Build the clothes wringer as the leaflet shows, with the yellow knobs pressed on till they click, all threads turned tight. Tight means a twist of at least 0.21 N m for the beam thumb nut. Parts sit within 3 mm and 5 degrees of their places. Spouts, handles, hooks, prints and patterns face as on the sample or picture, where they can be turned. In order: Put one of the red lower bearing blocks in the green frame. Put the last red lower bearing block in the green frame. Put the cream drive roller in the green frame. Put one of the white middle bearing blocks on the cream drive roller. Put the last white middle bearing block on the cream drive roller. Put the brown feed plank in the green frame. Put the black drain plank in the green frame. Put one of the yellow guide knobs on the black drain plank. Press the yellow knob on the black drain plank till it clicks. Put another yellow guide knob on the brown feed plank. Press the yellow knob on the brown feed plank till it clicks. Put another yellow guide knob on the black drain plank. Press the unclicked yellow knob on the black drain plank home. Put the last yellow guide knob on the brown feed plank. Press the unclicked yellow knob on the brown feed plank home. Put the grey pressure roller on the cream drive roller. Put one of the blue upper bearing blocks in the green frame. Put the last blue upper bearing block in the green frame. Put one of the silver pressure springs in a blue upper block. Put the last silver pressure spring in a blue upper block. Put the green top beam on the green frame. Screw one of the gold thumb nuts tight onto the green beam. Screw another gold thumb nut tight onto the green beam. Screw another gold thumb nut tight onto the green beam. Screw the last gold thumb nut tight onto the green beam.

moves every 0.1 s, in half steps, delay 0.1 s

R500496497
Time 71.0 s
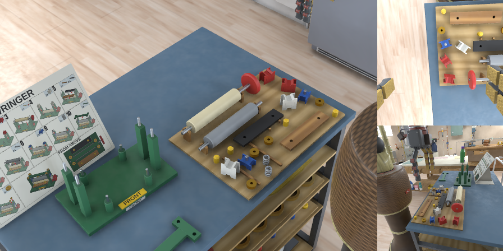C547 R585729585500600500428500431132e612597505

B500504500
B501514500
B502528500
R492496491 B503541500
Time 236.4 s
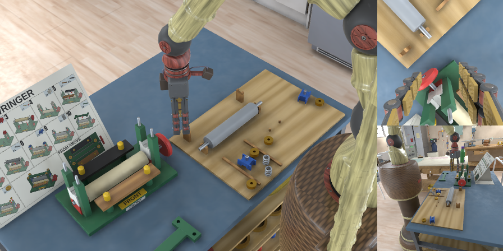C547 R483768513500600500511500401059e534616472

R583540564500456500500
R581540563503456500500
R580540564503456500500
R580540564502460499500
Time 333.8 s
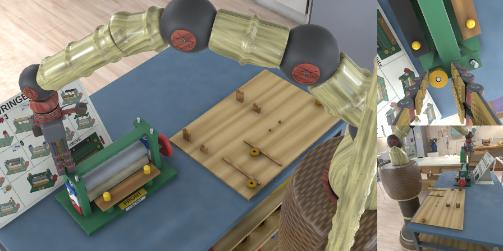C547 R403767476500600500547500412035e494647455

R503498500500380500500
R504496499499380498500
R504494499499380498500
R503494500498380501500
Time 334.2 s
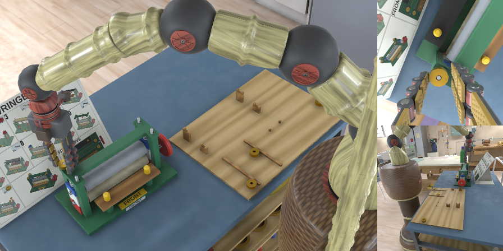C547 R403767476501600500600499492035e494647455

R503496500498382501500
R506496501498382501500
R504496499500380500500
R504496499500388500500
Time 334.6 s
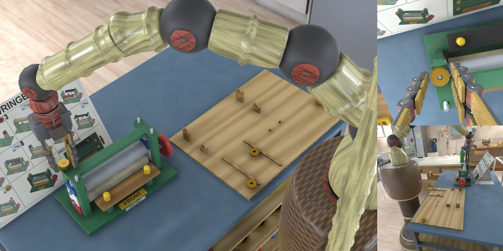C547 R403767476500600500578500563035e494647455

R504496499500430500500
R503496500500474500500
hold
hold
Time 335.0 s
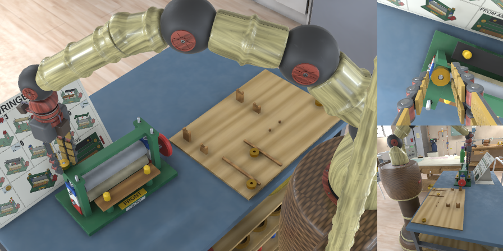C547 R403767476501600501544499590035e494647455

R504496499498502501484
R504496499498504501500
R506496501500512500500
R504494499500526500500
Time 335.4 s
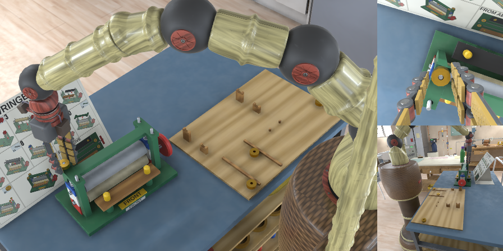C547 R403767476500600500548500588035e494647455

R503496500500562500500
R503496500501598502500
R503496500503616500500
R504496499502620499500
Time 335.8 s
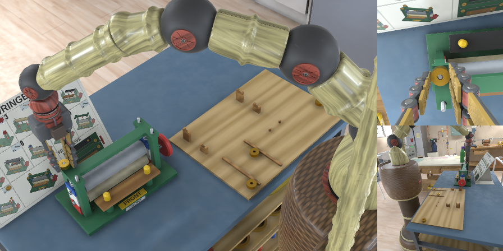C547 R403767476500600500585500553028e494647455

R506496501500620500500
R506496501500620500500
R508496501500620500500
R508496501502620499500
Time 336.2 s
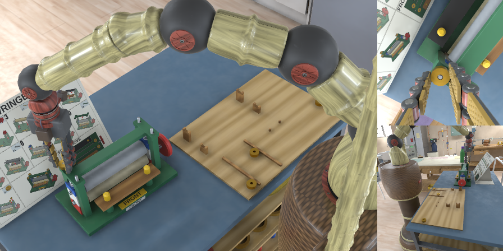C547 R403767476500600500591500458027e494646455

R510496500502620499500
R510496500502620499500
R512496498500620500500
R510496497500620500500
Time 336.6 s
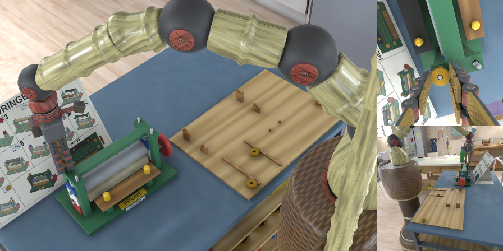C547 R402767477500600500536501407027e494646455

R510496497499620498500
R510496497500620497500
R509496495500620497500
R509496495499620498500
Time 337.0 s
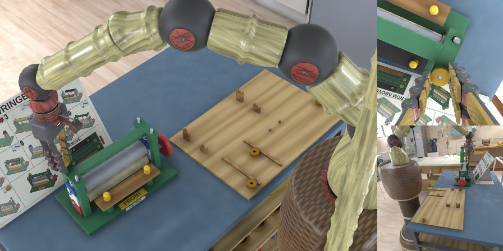C547 R403767477500600501450500413027e494646455

R509496495499620498500
R508496494499620498500
R508496494500620500500
R508496494500618500500
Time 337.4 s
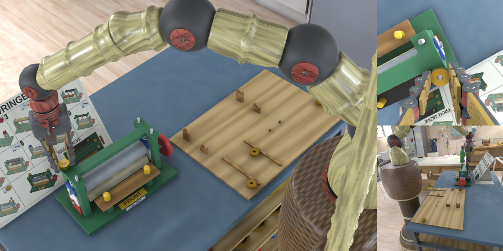C547 R403767477500600501401500483027e494646455

R507496492500618500500
R505496493500620500500
R505496493498620501500
R505496493498620501500
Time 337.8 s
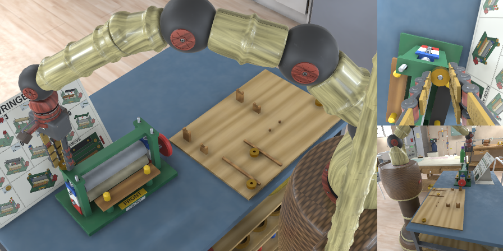C547 R403767477501600501424500565027e494646454

R503496495500620500500
R503496495500612500500
R503496495500570500500
R503496497500526500500
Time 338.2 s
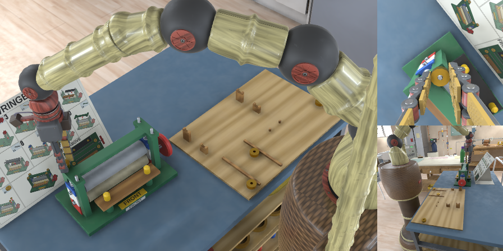C547 R403767477501600500496500600027e494647455

hold
Re497528500
hold
hold
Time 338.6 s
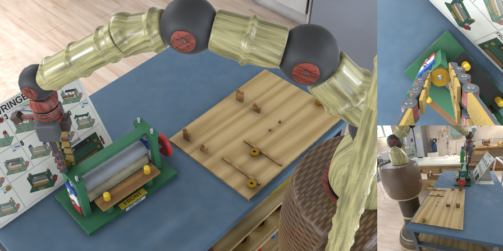C547 R403767477501600500501500600027e494647455

R503496497500498500510
R503496497500496500508
R503496497500488500500
R503496497500472500500
R503496497498436501500
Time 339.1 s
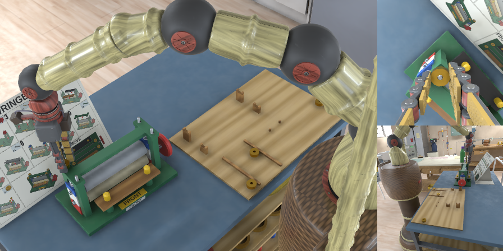C547 R403767477501600500498500600027e494648455

R503496497498400501500
R504496499498382501500
R504496499500380500500
R504496502500380500500
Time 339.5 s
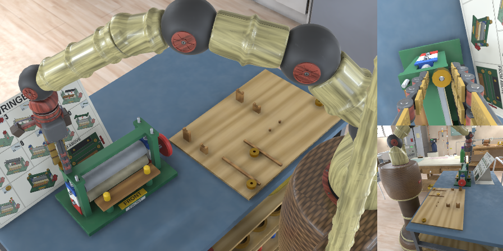C547 R403767476500600500439500579035e494647455

R503496500500380500500
R504496499499380498500
R504496499499382498500
R503496500498382501500
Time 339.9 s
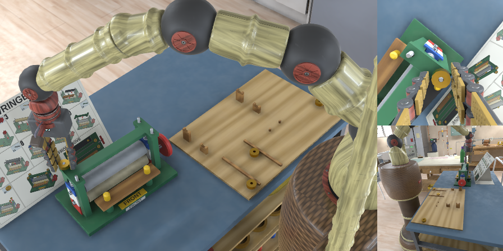C547 R403767476501600500400501503035e494647454

R503496500498380501500
R506494501500380500500
R504496499500380500500
R503496500499380498500
